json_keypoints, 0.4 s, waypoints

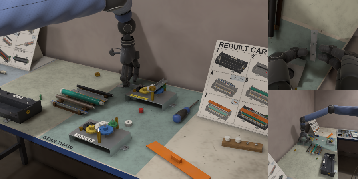R 913 31 22, 0 0 -100, 81 58 0, 30, tips 0 -27 159, 15 26 160, -15 25 160. Base. Camera 30 -1209 727, 53 73 -44, 80 -60 -4
{"arm": {"points": [912.4, 31.4, 142.4, 892.7, 16.8, 22.3, 933.3, 45.8, 22.5], "thumb": [0.0, -27.0, 158.7], "index": [15.2, 25.5, 160.1], "middle": [-15.2, 25.3, 160.2]}, "base": [0.0, 0.0, 0.000]}

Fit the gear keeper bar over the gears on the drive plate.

{"arm": {"points": [911.9, 31.3, 120.4, 892.2, 16.6, 0.3, 933.0, 45.7, 0.5], "thumb": [0.0, -26.9, 159.0], "index": [15.2, 25.7, 160.3], "middle": [-15.2, 24.7, 159.5]}, "base": [0.0, 0.1, 0.000]}
